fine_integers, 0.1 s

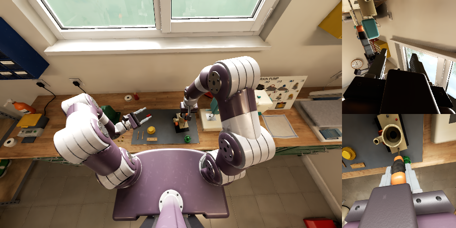R 376 -109 254, 2 0 -100, 3 -100 0, 29. L 394 145 263, 60 -80 -7, 76 54 35, 54. Base. Camera 9 0 889, 52 -1 -86, -2 -100 0
37627,-10856,25405,31408,468,262,2888,39356,14538,26313,9934,13278,-4338,5423,0,0,0

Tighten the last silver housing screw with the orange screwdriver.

37529,-10686,25139,30470,-8108,250,41,39364,14534,26316,9932,13279,-4341,5423,-3,1,2
